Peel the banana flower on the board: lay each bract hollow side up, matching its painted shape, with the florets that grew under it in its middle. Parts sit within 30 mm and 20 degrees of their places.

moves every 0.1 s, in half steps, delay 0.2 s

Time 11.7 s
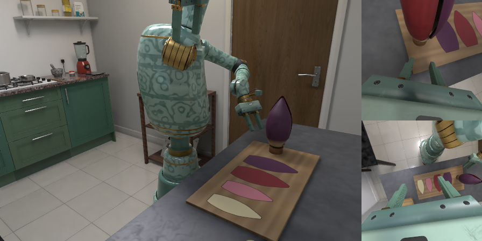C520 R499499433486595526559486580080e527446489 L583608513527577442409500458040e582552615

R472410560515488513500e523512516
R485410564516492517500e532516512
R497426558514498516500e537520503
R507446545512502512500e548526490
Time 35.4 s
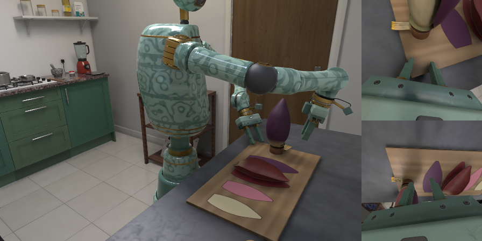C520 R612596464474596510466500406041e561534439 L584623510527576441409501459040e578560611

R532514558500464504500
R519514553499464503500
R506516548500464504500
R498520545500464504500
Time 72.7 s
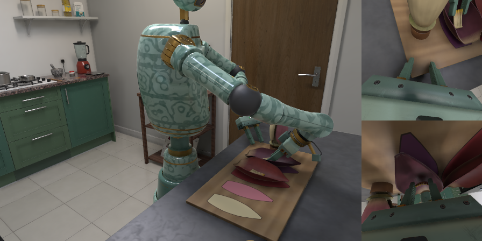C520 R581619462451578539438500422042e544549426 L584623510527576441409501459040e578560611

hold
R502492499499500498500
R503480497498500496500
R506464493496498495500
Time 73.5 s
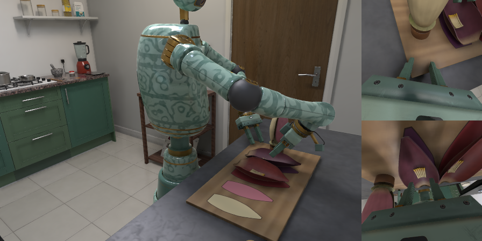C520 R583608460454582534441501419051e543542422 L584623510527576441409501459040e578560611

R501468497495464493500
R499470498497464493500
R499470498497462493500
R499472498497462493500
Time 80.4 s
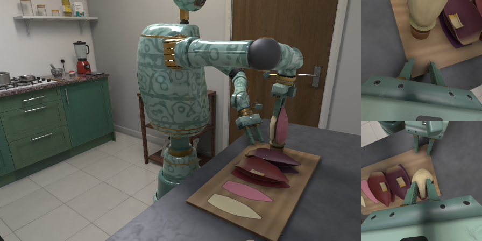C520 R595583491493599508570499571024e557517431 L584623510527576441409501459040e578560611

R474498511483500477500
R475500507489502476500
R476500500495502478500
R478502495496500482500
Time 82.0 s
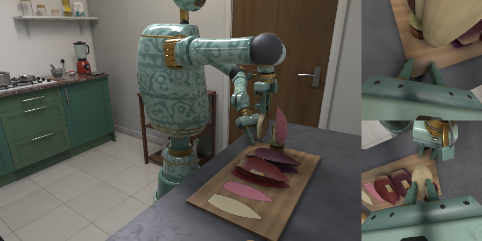C520 R584583497503600498570500571024e558514433 L584623510527576441409501459040e578560611

R488488499500504500500
R475476493501506502500
R459464487503512503500
R449456479503518503500
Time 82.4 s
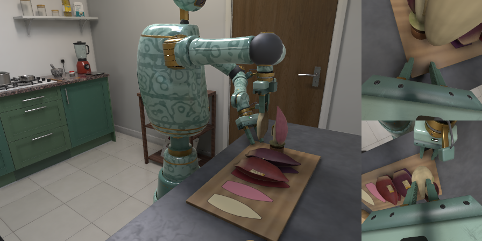C520 R582580497503600498572500569024e557513431 L584623510527576441409501459040e578560611

R457464467502526504500
R469480459502532504500
R481492452501536502500
R486498449500538500500
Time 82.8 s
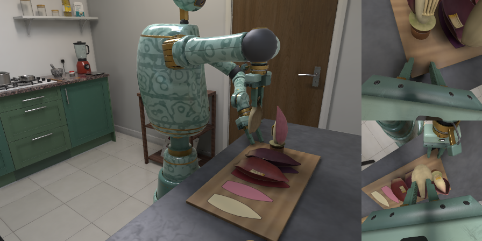C520 R573573490501600500584499555024e549511423 L584623510527576441409501459040e578560611

R488500448500540500500
R488500448500538500500
R488500448500538500500
R488500448498538501500
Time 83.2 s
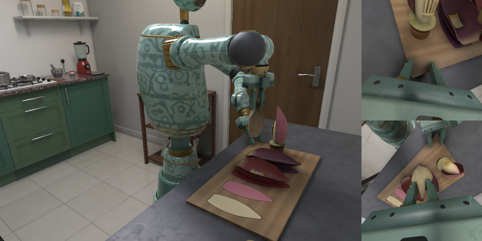C520 R570573477501600501597499525024e538512414 L584623510527576441409501459040e578560611

R491500449498538501500
R493500449500538500500
R494500448500538500500
R494498446500538500500
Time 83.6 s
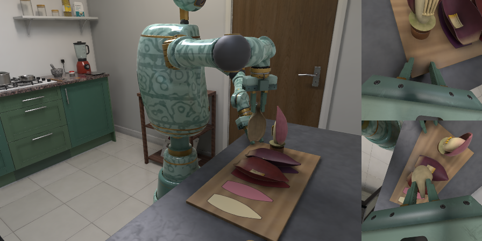C520 R568573467501600500600499499024e527514408 L584623510527576441409501459040e578560611

R494498448500538500500
R494500448498538501500
R494500448498538501500
R494500448500538500500
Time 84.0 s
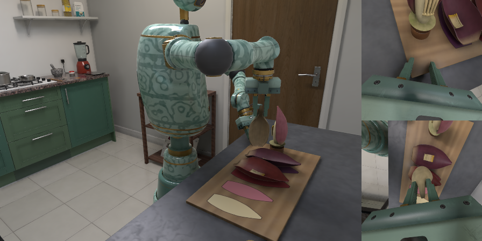C520 R566573456500600500596500470024e516515405 L584623510527576441409501459040e578560611

R491500449500538500500
R486500454498536501500
R476500460495536502500
R466500467495538504500
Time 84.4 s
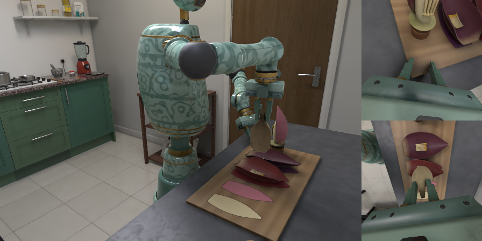C520 R564573445500600500583500445024e506517403 L584623510527576441409501459040e578560611

R460500470495538504500
R457502471493536505500
R457502471494536507500
R457500473496538506500
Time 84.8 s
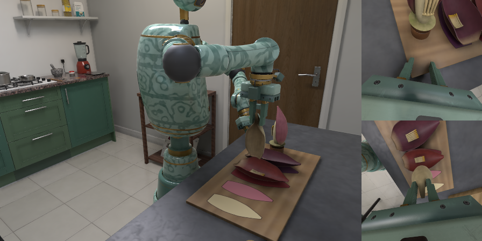C520 R556573438497600497564499423024e496518402 L584623510527576441409501459040e578560611

R456500474497538508500
R455502472497536508500
R457502471497536508500
R457502471497538508500
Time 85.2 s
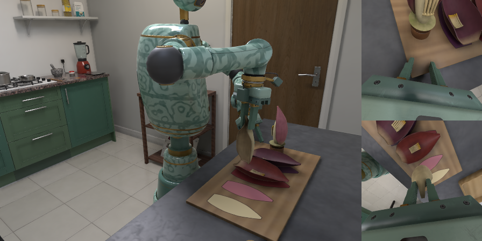C520 R546573431490599496540500408024e486519403 L584623510527576441409501459040e578560611

R457500473497538508500
R457500473497538508500e456508509
R457502471499536507500e457510511
R457502471500536509500e457508512
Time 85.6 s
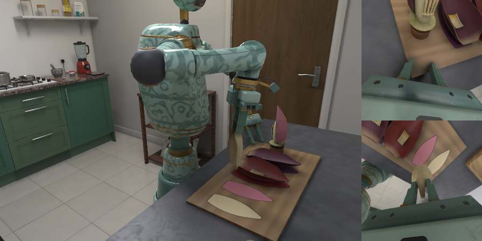C520 R536574425484599498512500401024e477520405 L584623510527576441409501459040e578560611

R456502474500538509500
R456504476501538508500
R461510480501536508500
R463520486501536508500
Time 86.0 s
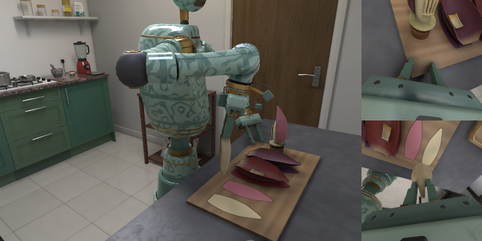C520 R526574419479598504483500401024e467521408 L584623510527576441409501459040e578560611

R466530493501536508500
R469536499502538505500e473516514
R471540500502538505500e475522513
R475544498505536507500e482520513 Le499504498
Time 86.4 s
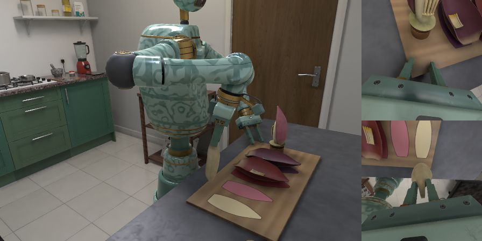C520 R519580417475596512456500410024e461523411 L584623510527576441409501459040e578560611

R490548491507528510500e504514500
R508552479508520512500e528510485
R535552465510510513500e565502469
R555552452510504513500e599496461
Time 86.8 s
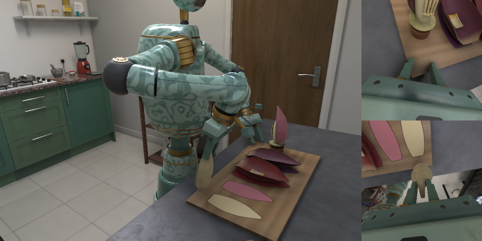C520 R516591415472593523438500422024e462526410 L584623510527576441409501459040e578560611

R564548447507500510500e610482462
R562548448505500507500e614474471
R556550458504500505500e608482483
R548550466503500503500e596494495
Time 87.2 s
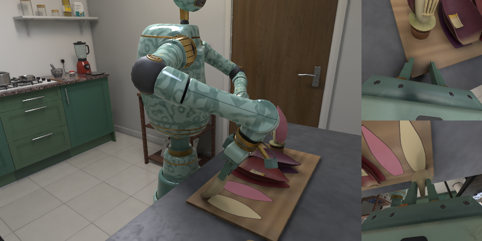C520 R528602405464588530436500423024e485523403 L584623510527576441409501459040e578560611

R536548473503500501500e574506500
R529544481e563512503
R520532487500498500500e545512504
R512520492
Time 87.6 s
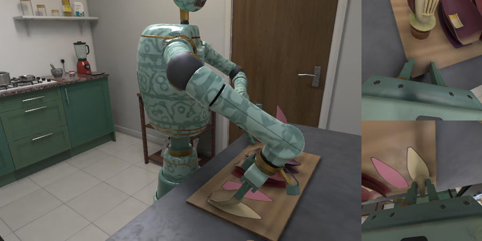C520 R537613398462587532436500423024e504523403 L584623510527576441409501459040e578560611

R505510496
hold
hold
R501500502502500499540
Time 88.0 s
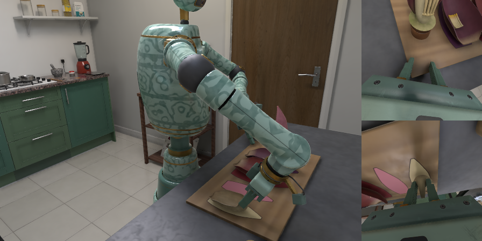C520 R538615397462587531436500423024e507524403 L584623510527576441409501459040e578560611

R500500500502500499540
R500500500500500500540
R500500500501500502518
hold
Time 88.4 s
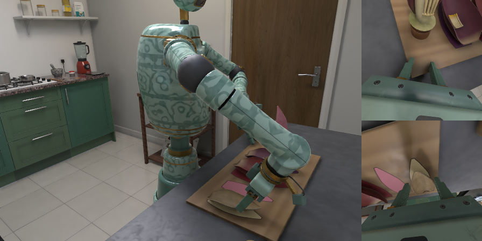C520 R538615397462587532436501423064e507524403 L584623510527576441409501459040e578560611

R500500500500500500500
hold
R500492500499496498500
R500484500497490499500
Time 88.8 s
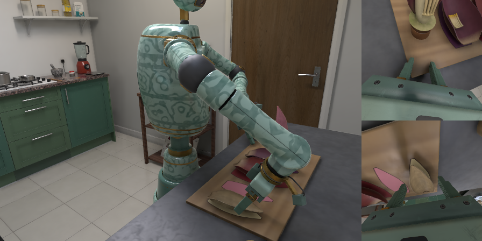C520 R538615397462587532436501423081e508524403 L584623510527576441409501459040e578560611

R501472497497482499500
R503460497497472497500
R503450497498466495500
R503446497498464495460
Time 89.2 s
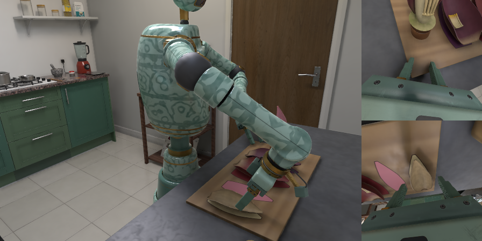C520 R539610396460588525448500415081e504522403 L584623510527576441409501459040e578560611

R505452502498464495460
R511460510498462495460
R517470523497462493489
R521480537499464492500
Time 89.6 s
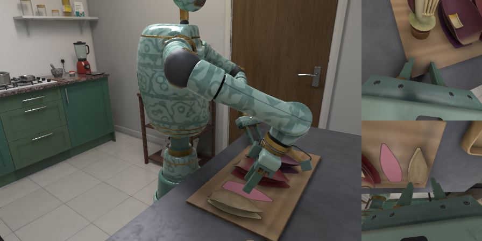C520 R540599397459590512473500404035e498520402 L584623510527576441409501459040e578560611

R522488545499464492500
R525490546500462491500
R525490546500464491500
R525490546500464491500
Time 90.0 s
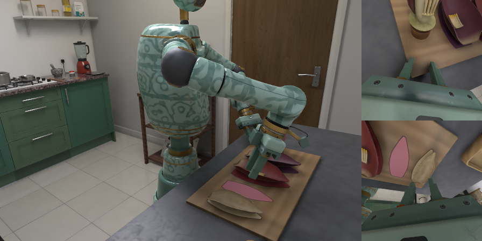C520 R545596406464593499501500400034e498520402 L584623510527576441409501459040e578560611

R527490547503464492500
R527492547503464492500
R525492546503464492500
R525490546505464491500
